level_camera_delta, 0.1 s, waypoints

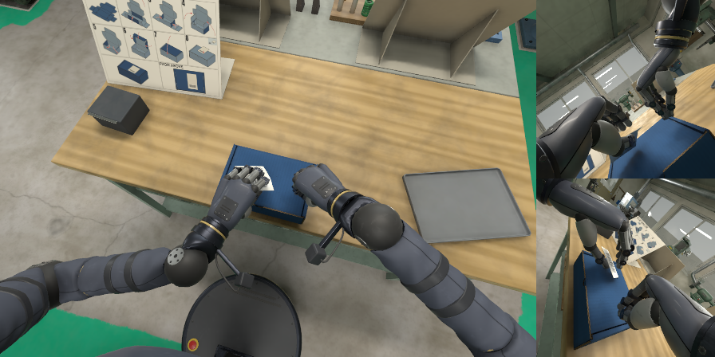R 72 550 197, -11 97 23, -60 -25 76, 0, tips 15 41 124, 21 51 126, 4 50 125, -13 51 121, -28 53 109. L -22 520 200, 37 71 60, -38 71 -60, 13, tips 15 -32 124, 21 -61 125, 4 -61 125, -13 -61 122, -27 -64 109. Base. Camera 1527, -1 92 39, 100 1 0

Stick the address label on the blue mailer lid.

R512500516492487497500t501504499i499498500m500499500r500501500 L524497495502499499499t500500500m500500500r500500500l500500500 B500500500
